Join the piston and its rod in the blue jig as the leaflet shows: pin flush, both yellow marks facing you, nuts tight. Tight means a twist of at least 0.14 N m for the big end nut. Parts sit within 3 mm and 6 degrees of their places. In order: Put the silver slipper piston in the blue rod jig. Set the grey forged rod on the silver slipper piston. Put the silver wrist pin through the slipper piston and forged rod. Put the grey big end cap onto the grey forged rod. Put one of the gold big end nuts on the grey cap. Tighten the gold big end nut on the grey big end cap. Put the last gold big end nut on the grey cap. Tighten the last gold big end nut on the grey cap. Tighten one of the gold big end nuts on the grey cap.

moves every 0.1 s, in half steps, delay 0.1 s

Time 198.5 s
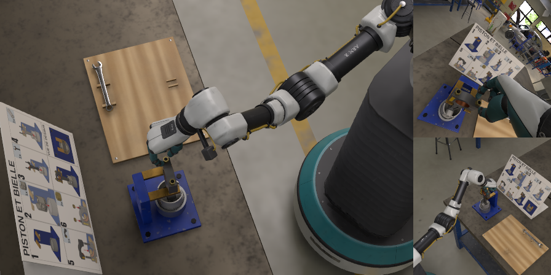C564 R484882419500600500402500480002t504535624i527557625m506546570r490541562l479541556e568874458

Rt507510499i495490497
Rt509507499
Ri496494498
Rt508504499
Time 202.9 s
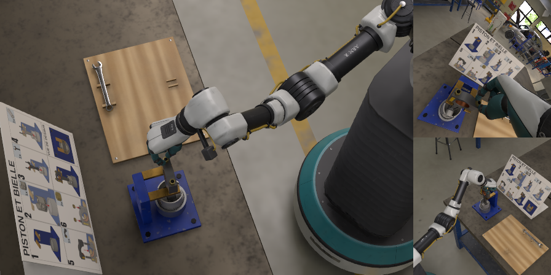C564 R484882419500600500402500480000t508538624i524555625m506546570r490541562l479541556e568874458

Rt508506498i496493497
Rt509507498i496493497
Rt509508497i496492497
hold
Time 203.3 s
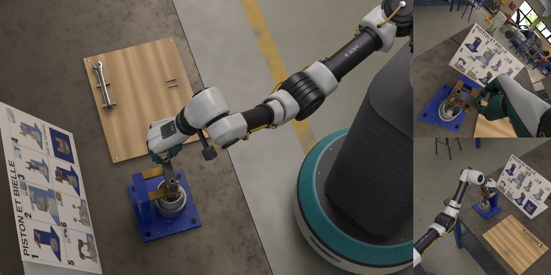C564 R484882419500600500402500480002t512535624i518557626m506546570r490541562l479541556e568874458

Rt507509497
Rt503499500i499500500
Rt502497500i499503500
Rt502495500i499505500
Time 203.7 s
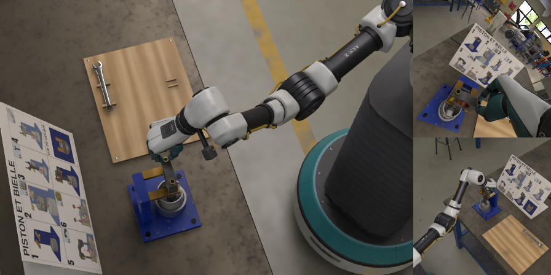C564 R484882419500600500402500480004t515533625i516559626m506546570r490541562l479541556e568874458

Rt499497499i501504499
Rt494499500i506502500
Rt489503500i510498500
Rt488506500i510495500
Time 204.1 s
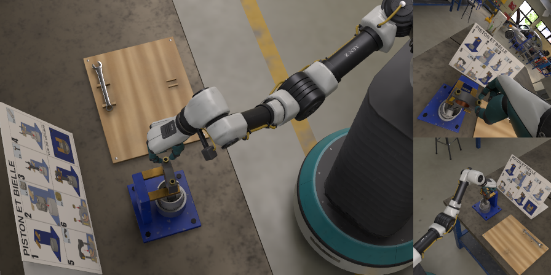C564 R484882419500600500402500480008t510530624i521562625m506546570r490541562l479541556e568874458

Rt493507499i506493499
Rt501508499i500492498
Rt507509499i496490498
Rt508509499i495490498
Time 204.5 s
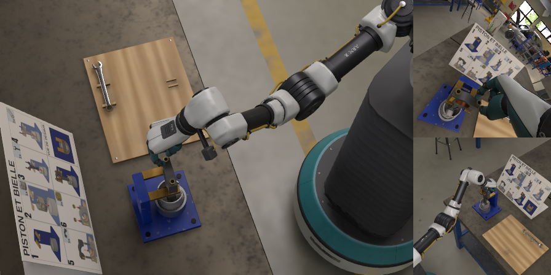C564 R484882419500600500402500480000t506539624i526554624m506546570r490541562l479541556e568874458

Rt508505500i496494499
Ri496494497
Rt508505499
Rt508505498i496493497
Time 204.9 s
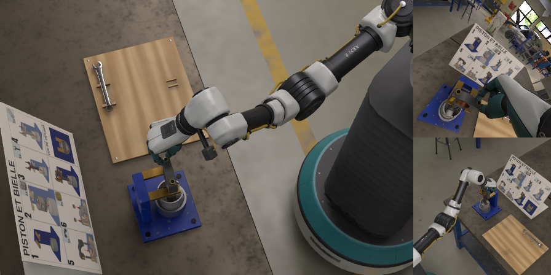C564 R484882419500600500402500479000t508538625i523555625m506546570r490541562l479541556e568873458

Rt509506497
Rt509507497i496492497
Rt509508497i497491496
hold
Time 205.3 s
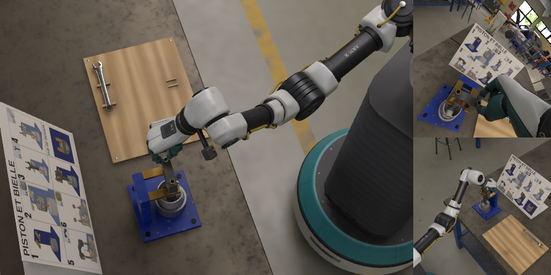C564 R484882419500600500402500480002t512535624i518557626m506546570r490541562l479541556e568874458

hold
Rt503498500i499502500
Rt502495500i498505500
Rt501495500i499505500
